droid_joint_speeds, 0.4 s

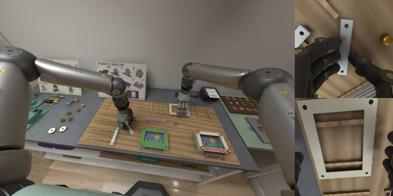R joints 100 16 -119 62 -72 21 -43, 653 -177 50, -2 -1 -100, -100 0 2, 122, tips 0 -71 145, 23 69 147, 0 69 147, -23 69 147. L joints 111 34 -124 116 -63 7 -60, 465 176 45, -1 -1 -100, 67 -74 0, 10, tips 0 15 144, 23 -12 147, 0 -12 146, -23 -12 146. Torso joints 673. Base. Camera 138 10 604, 72 8 -69, 11 -99 0

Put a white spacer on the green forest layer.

[0.00, 0.00, 0.00, 0.00, 0.00, 0.00, 0.00, 0.03, 0.000, 0.000, 0.000, 0.000, 0.000, 0.000, 0.000, 0.000, 0.000, 0.000, 0.000, 0.000, -0.06, -0.02, -0.01, -0.02, 0.03, -0.06, 0.01, 0.92, 0.000, 0.000, 0.000, 0.000, 0.000, 0.000, 0.000, 0.002, 0.001, 0.000, 0.000, 0.000, 0.000, 0.000, 0.000, 0.000]
